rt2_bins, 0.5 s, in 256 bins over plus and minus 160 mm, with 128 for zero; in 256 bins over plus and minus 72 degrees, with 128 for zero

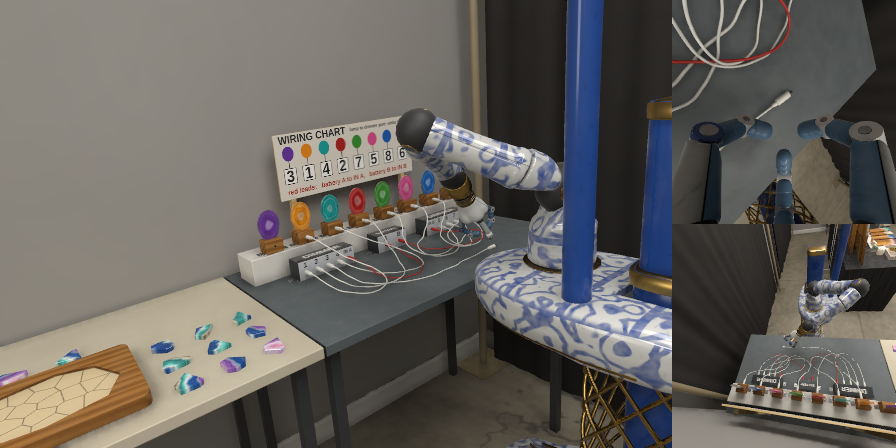R 409 -176 888, 1 -56 -83, -86 -42 28, 31, tips 0 -23 133, 21 12 133, -21 12 133. Base. Camera -491 943 1347, 81 -52 -26, -56 -82 -11

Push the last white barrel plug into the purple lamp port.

0 140 104 100 128 128 127 221 128 128 128 127 127 128 129 127 128 128 128 128
